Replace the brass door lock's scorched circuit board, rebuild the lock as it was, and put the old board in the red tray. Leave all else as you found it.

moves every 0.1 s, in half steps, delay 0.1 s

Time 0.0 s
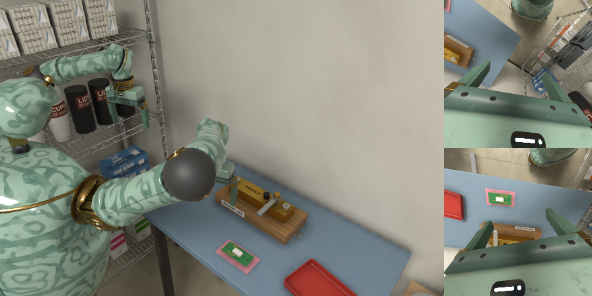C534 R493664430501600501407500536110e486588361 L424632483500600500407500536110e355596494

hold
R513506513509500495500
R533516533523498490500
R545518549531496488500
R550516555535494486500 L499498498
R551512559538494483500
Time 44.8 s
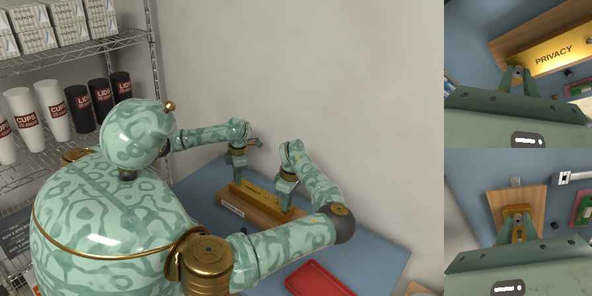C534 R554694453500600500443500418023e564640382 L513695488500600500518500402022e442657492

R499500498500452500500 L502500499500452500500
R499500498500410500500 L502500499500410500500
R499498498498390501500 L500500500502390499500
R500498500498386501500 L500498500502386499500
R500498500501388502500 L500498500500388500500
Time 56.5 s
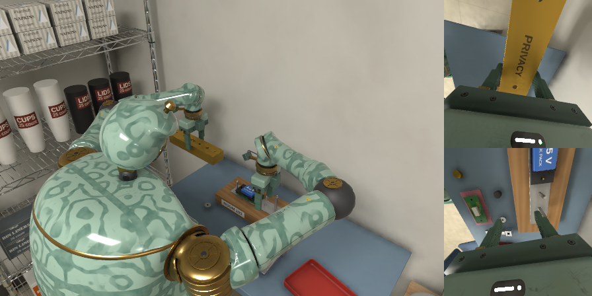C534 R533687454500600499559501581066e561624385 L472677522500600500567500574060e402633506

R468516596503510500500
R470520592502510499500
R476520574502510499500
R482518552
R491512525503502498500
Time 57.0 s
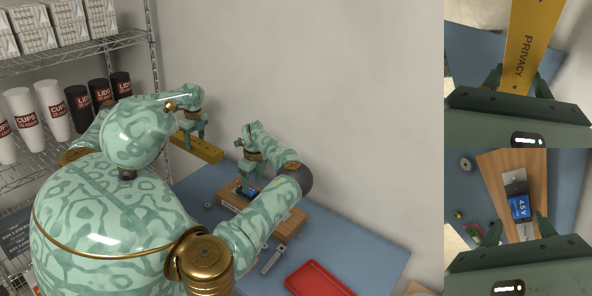C534 R525692479499600499567501575066e542630409 L472677522500600500567500574060e402633506

R499504506
hold
hold
R500512500501502502500
R500528500
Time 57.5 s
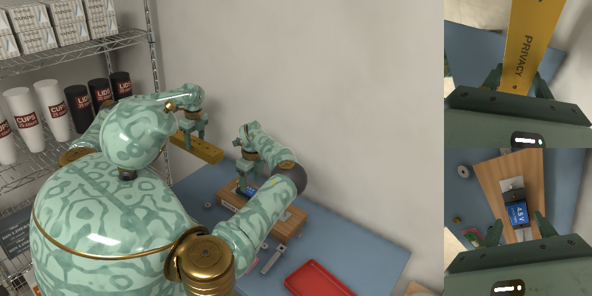C534 R525694480500600500567500574066e541631410 L472677522500600500567500574060e402633506

R499538498500500500500
R499540498
R499530498
R499516498
hold
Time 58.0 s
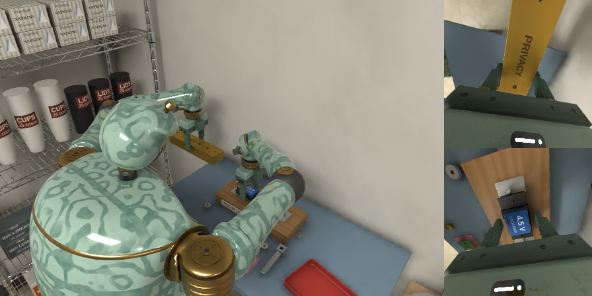C534 R525702480500600500567500574066e541636410 L472677522500600500567500574060e402633506

hold
hold
R500498497500500500493
hold
R500498500500500500493
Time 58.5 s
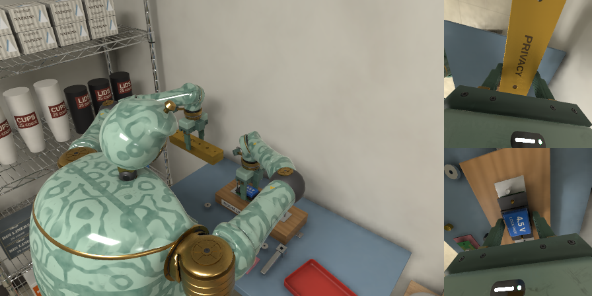C534 R525703480500600500567500574059e541636410 L472677522500600500567500574060e402633506

hold
R499500498500500500493
hold
R500500497500500500493
hold
R499498498
R499494498
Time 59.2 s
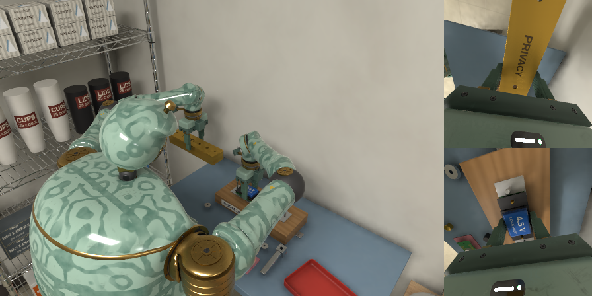C534 R525703480500600500567500574049e541636410 L472677522500600500567500574060e402633506

R499488498
R500484500
R500480500
R499478498
R500476497
